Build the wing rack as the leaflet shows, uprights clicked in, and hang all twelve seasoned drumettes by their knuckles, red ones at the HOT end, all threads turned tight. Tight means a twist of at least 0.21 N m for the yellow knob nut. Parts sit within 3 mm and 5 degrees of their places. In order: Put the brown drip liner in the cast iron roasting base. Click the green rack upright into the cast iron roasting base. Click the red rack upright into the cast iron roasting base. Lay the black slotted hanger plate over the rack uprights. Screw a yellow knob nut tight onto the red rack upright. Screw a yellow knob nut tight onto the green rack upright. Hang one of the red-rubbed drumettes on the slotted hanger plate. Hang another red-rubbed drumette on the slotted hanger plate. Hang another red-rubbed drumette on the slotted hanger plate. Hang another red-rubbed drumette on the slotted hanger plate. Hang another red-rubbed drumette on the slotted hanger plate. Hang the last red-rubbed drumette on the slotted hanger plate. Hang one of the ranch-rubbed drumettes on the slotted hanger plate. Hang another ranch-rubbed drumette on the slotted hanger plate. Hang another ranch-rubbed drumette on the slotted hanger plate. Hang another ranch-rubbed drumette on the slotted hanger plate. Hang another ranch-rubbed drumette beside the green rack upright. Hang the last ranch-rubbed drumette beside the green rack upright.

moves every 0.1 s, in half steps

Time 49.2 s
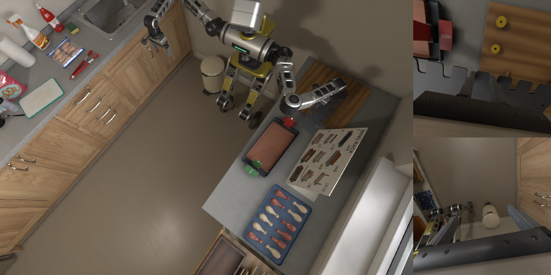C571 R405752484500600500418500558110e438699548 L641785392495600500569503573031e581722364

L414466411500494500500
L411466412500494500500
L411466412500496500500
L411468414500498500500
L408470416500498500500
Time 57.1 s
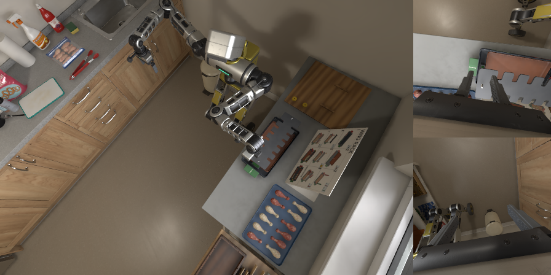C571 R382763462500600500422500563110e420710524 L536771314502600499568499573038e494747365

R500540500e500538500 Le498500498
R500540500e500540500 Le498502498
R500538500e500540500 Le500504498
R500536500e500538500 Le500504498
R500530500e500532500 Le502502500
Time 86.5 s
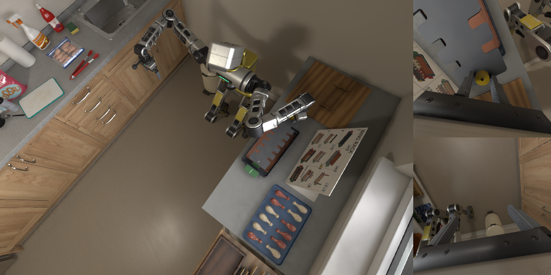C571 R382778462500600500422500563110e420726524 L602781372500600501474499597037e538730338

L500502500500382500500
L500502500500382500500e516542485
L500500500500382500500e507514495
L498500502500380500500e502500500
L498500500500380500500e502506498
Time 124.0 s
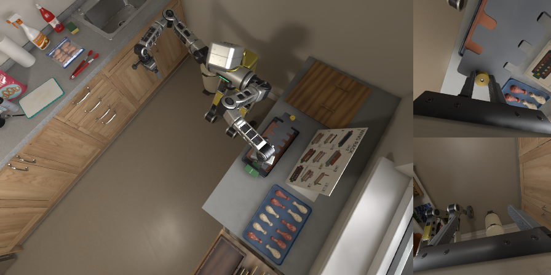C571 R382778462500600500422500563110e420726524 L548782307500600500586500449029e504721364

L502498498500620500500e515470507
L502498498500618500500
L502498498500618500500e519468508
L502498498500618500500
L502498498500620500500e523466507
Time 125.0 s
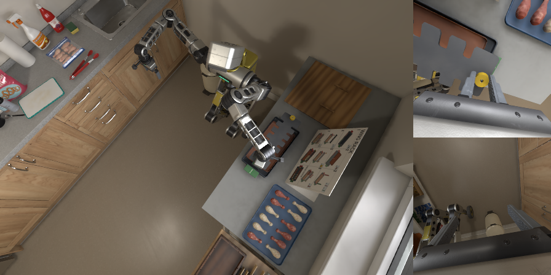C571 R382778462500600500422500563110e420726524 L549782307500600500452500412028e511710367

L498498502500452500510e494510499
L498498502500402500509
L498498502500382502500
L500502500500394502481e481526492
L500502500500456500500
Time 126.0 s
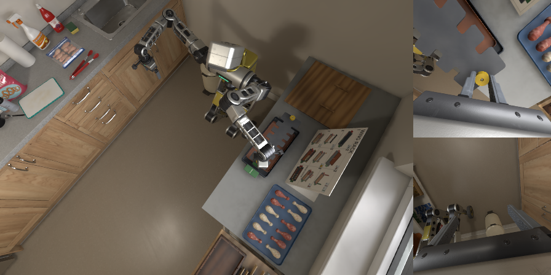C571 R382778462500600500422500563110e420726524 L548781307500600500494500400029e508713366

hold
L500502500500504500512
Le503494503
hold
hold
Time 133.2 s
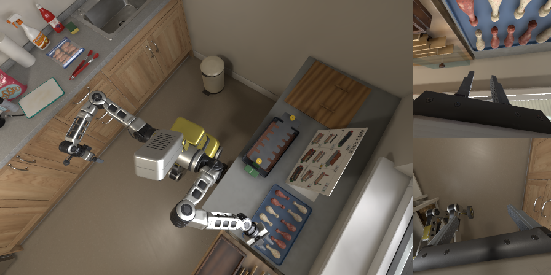C571 R305778316500600500412500548110e331726384 L553780203562560450573479565037e457710239

L563516547465416500500
L560516551463416500500
L556516554464416498500
L549518556464416496500
L542520559464416496500
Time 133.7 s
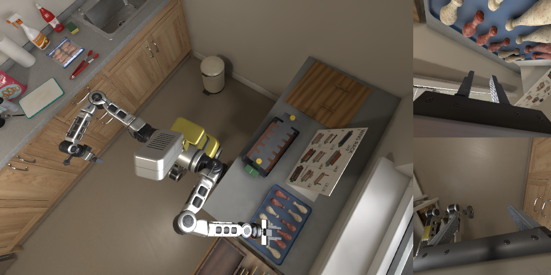C571 R305778316500600500412500548110e331726384 L568784215586549489510506599037e458724230

L536522559466416496500
L530522558469414501500
L524522557470414504500
L520520556472414506500
L515520553473414510500
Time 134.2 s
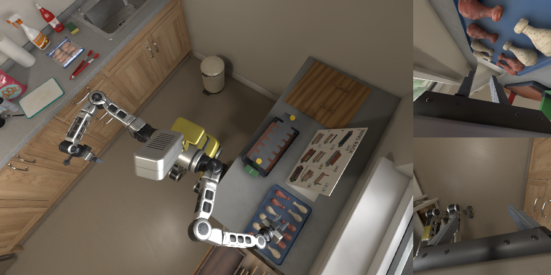C571 R305778316500600500412500548110e331726384 L577791233570555546431535563037e475729223

L510518547472414514500
L507516543469414518500
L506516538469416520500
L507518534470418522500
L510520529470418524500
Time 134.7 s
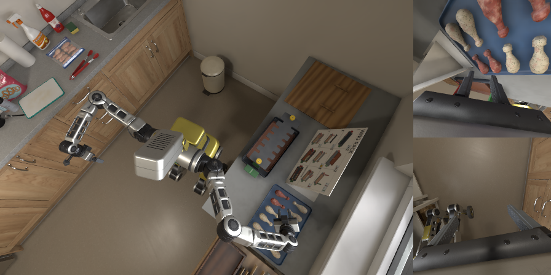C571 R305778316500600500412500548110e331726384 L579795243512578561405527483037e507727226

L514524522470416524500
L515526514473418521500
L519526508478424516500
L516520504485442511500
L512514503490462506500
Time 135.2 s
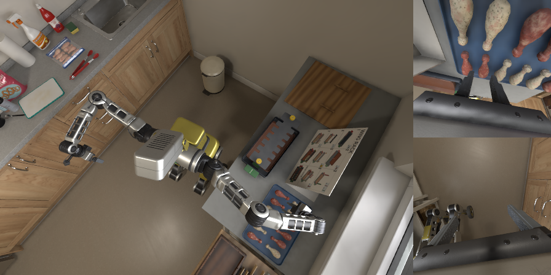C571 R305778316500600500412500548110e331726384 L583802247463587531438502421037e535734240

L506508501496482501500
L502502500
hold
hold
hold
L500514500
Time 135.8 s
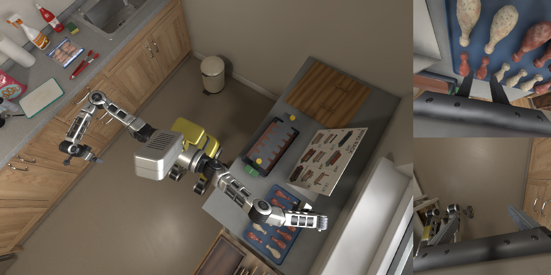C571 R305778316500600500412500548110e331726384 L584803247460588527445500417037e537735242

L498532498
L497550497
L497556497500498500500
L498548500
L500532500
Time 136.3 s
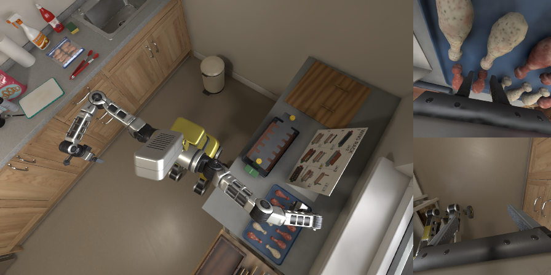C571 R305778316500600500412500548110e331726384 L583815246459587527446500416037e539740243

L500516500
hold
hold
L500498500500500500464
hold
hold
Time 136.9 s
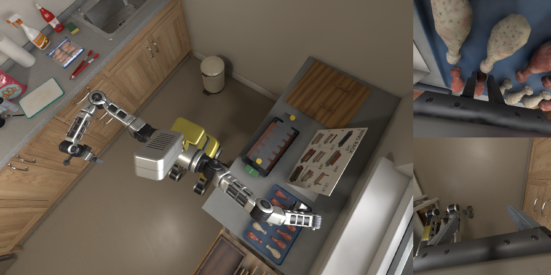C571 R305778316500600500412500548110e331726384 L583816246459587526446500416024e540741243

hold
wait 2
L500482500
L500462500
L498444508503498495500
L499438524511494486500
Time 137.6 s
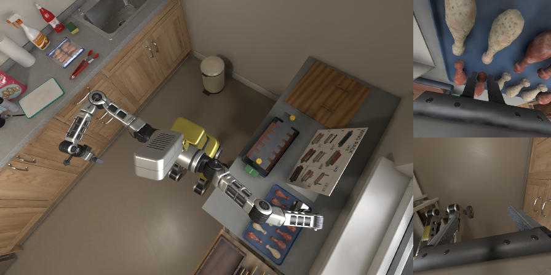C571 R305778316500600500412500548110e331726384 L583809247461588527446502416024e537737241

L496442552522486468500
L494452581530480449500
L497460596532472440500
L503468603531468437500
L514474612526462438500
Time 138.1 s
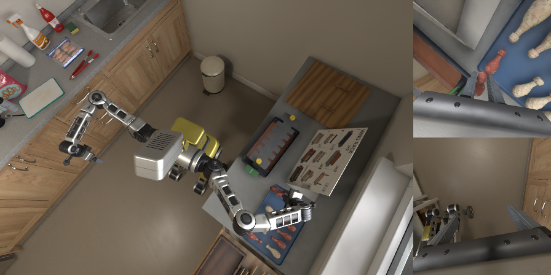C571 R305778316500600500412500548110e331726384 L583797268494590544475541412024e518729230

L523476616522460437500
L532476620518458438500
L538478621511456441500
L544480623506458444500
L546480621504464446500
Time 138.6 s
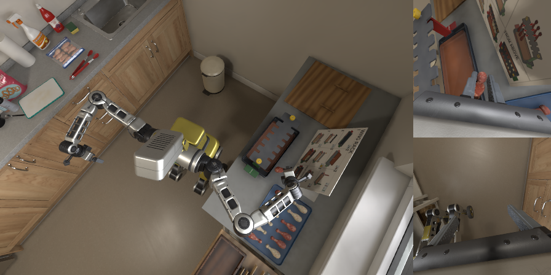C571 R305778316500600500412500548110e331726384 L591790300521578559537550422024e520737229

L547478619502468447500
L546478621497472448500
L544476621497478450500
L543476620496484452500
L539476618496490452500
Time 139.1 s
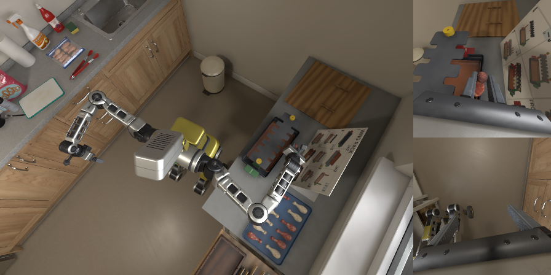C571 R305778316500600500412500548110e331726384 L603784333540565565572522434024e537740240

L536476611496494456500
L527480582497496467500
L519488551499500479500
L509496523
L505500507498500498500
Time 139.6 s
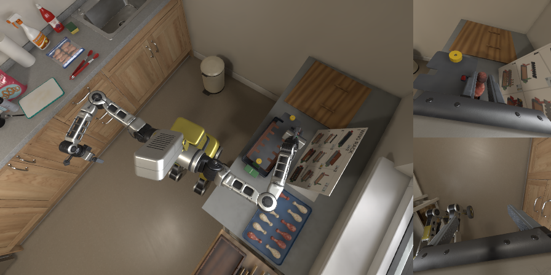C571 R305778316500600500412500548110e331726384 L609780352553554565577501437024e547747252

hold
hold
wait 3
L500502500
hold
hold
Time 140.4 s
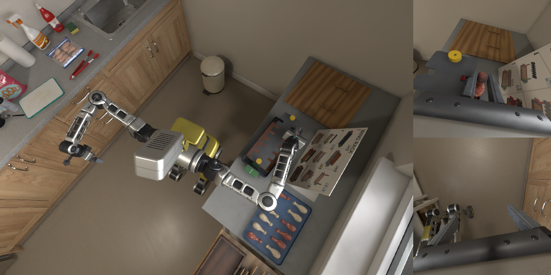C571 R305778316500600500412500548110e331726384 L609780352553554565578500437024e548747252

hold
L487500501
L476498507502502498500
L470498514
L469500520500500500500
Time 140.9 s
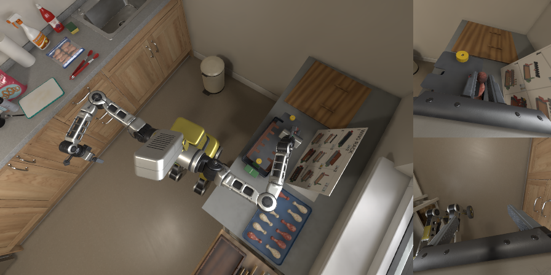C571 R305778316500600500412500548110e331726384 L604780354554553565577500436024e547746251

L475502519
L482504514
L490502508
hold
hold
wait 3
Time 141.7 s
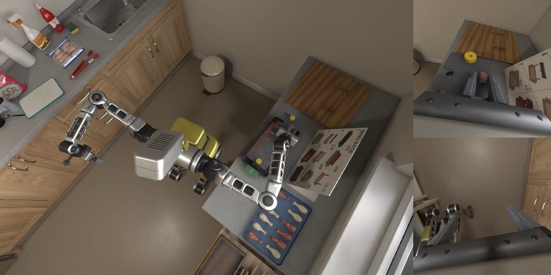C571 R305778316500600500412500548110e331726384 L601780357554554565577500436024e548748253

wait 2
L500500498500500500510
hold
L500500500
hold
L500490500
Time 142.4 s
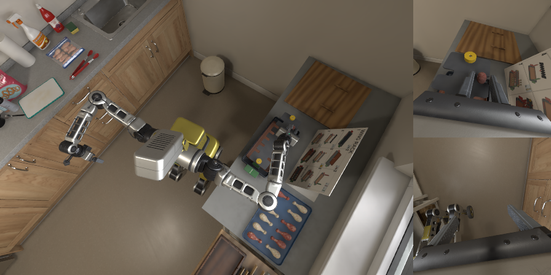C571 R305778316500600500412500548110e331726384 L601780357554554565577500437034e548748252

L500474500
L497466493501502504500
L492470480502504511500
L482484451505512522500
L472500416512522538500
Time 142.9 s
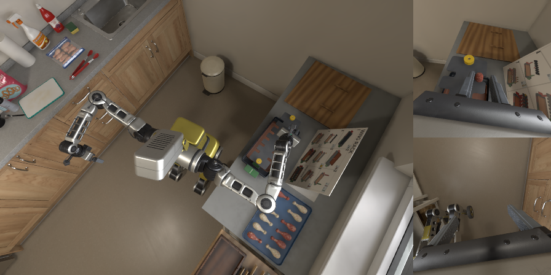C571 R305778317500600500412500548110e331726384 L599774351552557564574508433034e545744249

L463516391513528550503
L461524381514530556500
L462528379514530556500
L462528377512530556500
L463528375510530556500
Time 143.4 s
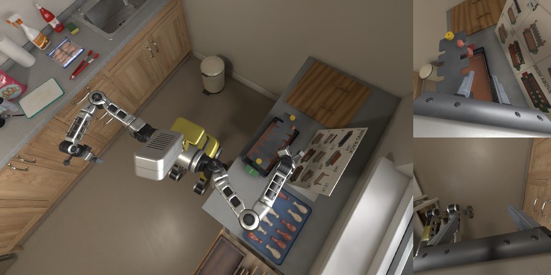C571 R305778316500600500412500548110e331726384 L589779320537572559539546420037e524735231

L465528375508530553500
L467530376506528555500
L471532375504528556500
L481536377501528560500
L490542381496528565500
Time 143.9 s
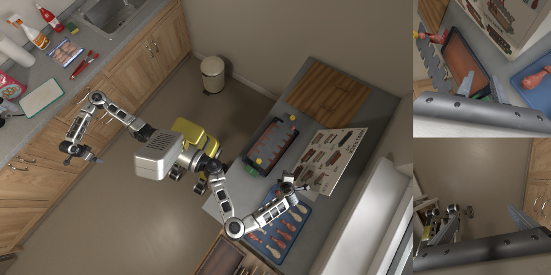C571 R305778316500600500412500548110e331726384 L582787286513581557488558419037e510736224

L505546395487526569500
L520546410478526571500
L529546427472524568500
L534544440468522560500
L531536456470516551500
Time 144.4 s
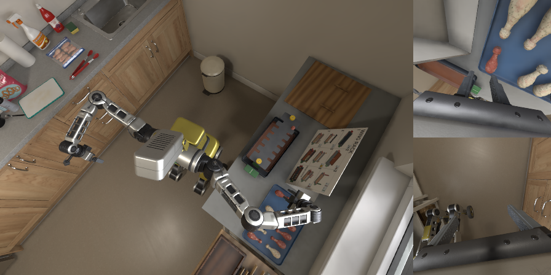C571 R305778316500600500412500548110e331726384 L587799263472587542443520421037e531736236

L521526472478510536500
L512516482483506519500
L506508491
L502504498498502502500
L500502500
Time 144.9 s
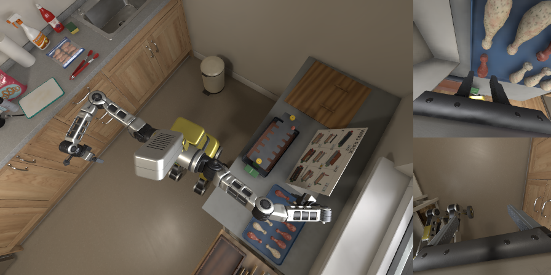C571 R305778316500600500412500548110e331726384 L590802259460585534436500423037e542742245

hold
L502506500
L504518501
L504536499500502502500
L504554499
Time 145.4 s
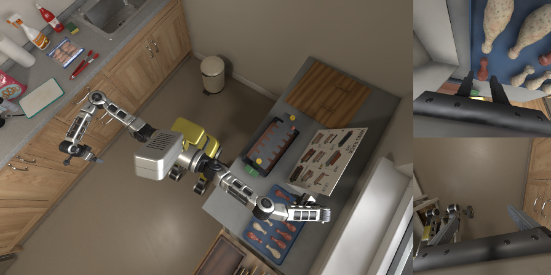C571 R305778316500600500412500548110e331726384 L591807259459585534436500424037e543744246

L502558500
L502546500
L500526498
L498510498500498500500
L497502497500496500495
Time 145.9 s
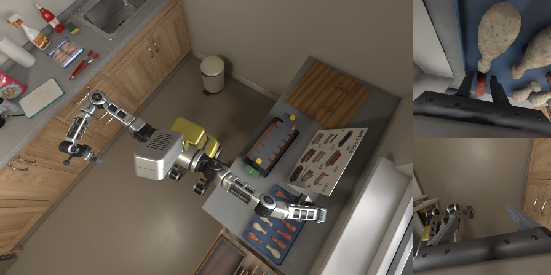C571 R305778316500600500412500548110e331726384 L591817258459585534436499423037e545748248

L497500495500496500500
L497500495498496500500
L497500495498496500500
L498500498500496500500
hold
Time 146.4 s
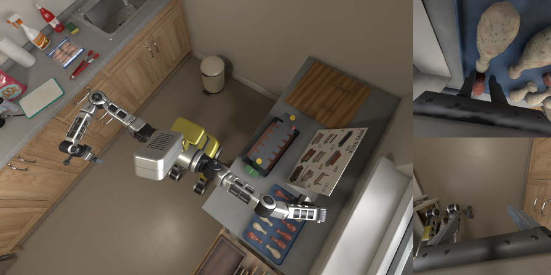C571 R305778316500600500412500548110e331726384 L590817257458585532439499421032e545748248

hold
L500500500500500500468
hold
hold
hold
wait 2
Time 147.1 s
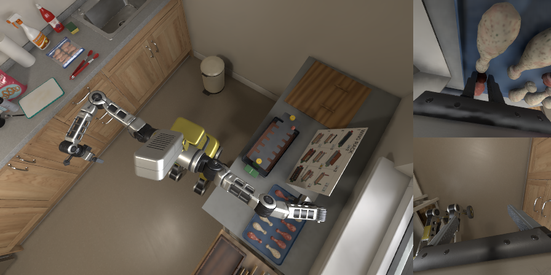C571 R305778316500600500412500548110e331726384 L590817257457585532439499421024e545748248

L500482500
L498462500
L490446500502500498500
L479440503507500495500
L453440508514498491500
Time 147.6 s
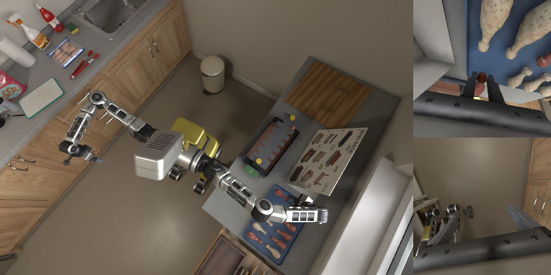C571 R305778316500600500412500548110e331726384 L587805258460585534439504421024e540742244

L427444514522496486500
L409446522527494481500
L398448532530490478500
L397448546530482474500
L402448562529476474500
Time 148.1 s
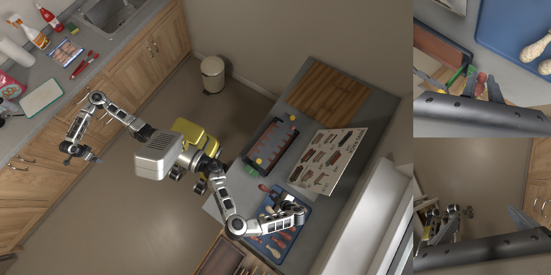C571 R305778316500600500412500548110e331726384 L561790267472581551452535419024e510730226

L411452578527470473500
L419454588525466473500
L424454593525464469500
L429456597526462465500
L440460603525460461500
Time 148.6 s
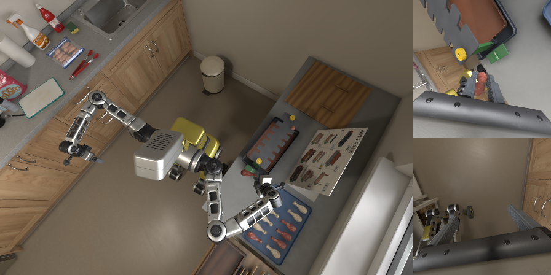C571 R305778316500600500412500548110e331726384 L540778291478576561494561421024e491734221

L450466612526458457500
L473474619528458451500
L497482624526458447500
L523492624523464444500
L542500622519470445500e616510532
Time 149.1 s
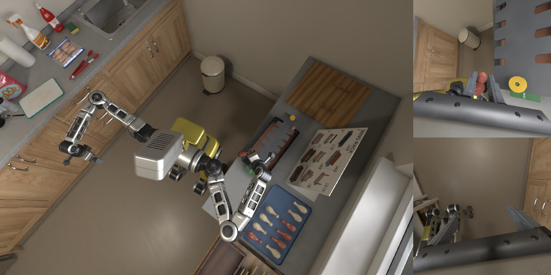C571 R305778316500600500412500548110e331726384 L538774323489571570551564443024e505741221

L557504618514478446500e618500547
L567508613510486449500
L571510610507494450500
L576510609505502452500
L579510604500508453500e601526588
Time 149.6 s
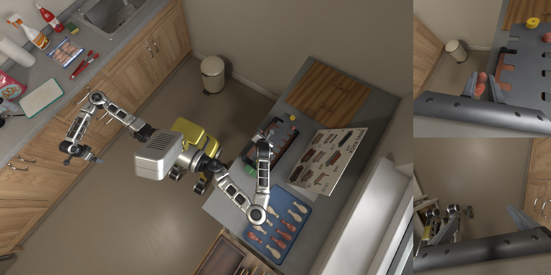C571 R305778316500600500412500548110e331726384 L556777353515566573579536451024e535739238

L585510595498514452500
L589510588498518454500
L590512582496522456500
L578512565494520464500
L554508543494514474500
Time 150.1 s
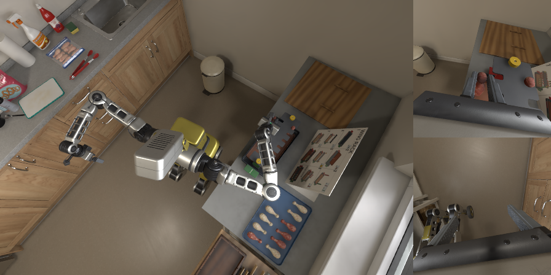C571 R305778317500600500412500548110e331726384 L577780373550557565578503438024e554757264

L530504523497508485500
L512502509
hold
hold
L502500500
L512500494
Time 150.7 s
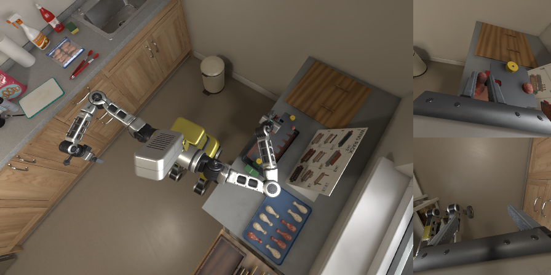C571 R305778316500600500412500548110e331726384 L580780375554556564577499436024e556760269

L519498488
L527498479500500502500
L530498476
L525502479
L518504486
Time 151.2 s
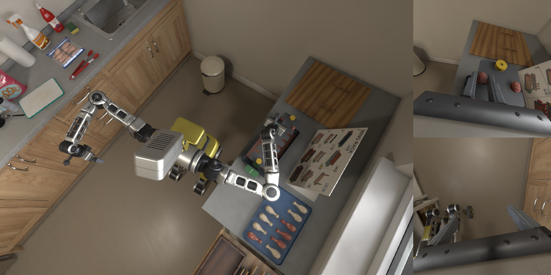C571 R305778316500600500412500548110e331726384 L586780370553556564577500436024e554756263

L508504494
hold
hold
hold
L500500500500500500510
hold
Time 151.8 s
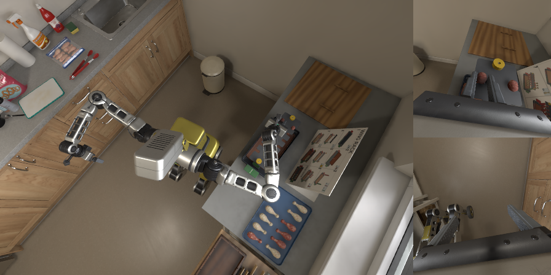C571 R305778316500600500412500548110e331726384 L587780369553556563577500436033e554756263

hold
hold
L500492500
L500476500
L500464492495498497500
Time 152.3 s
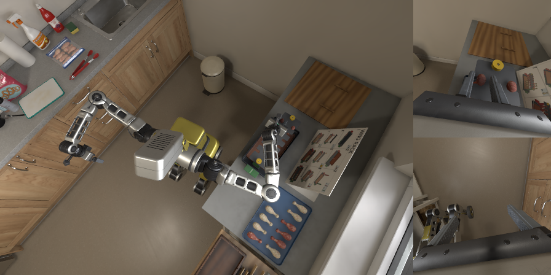C571 R305778316500600500412500548110e331726384 L587778369553556563577500436034e554756263

L501464478487498493500
L501472449474496488500
L503482413455492482500
L503490386440490476503
L502498375432486476500
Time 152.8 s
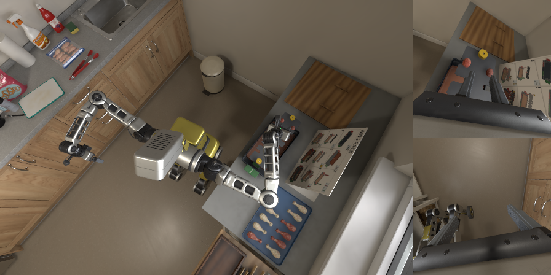C571 R305778316500600500412500548110e331726384 L588771352559566547578469446037e550750255

L500506371431484480500
L499512369432482485500
L497518370433480487500
L492524371436478492500
L490530373439476497500
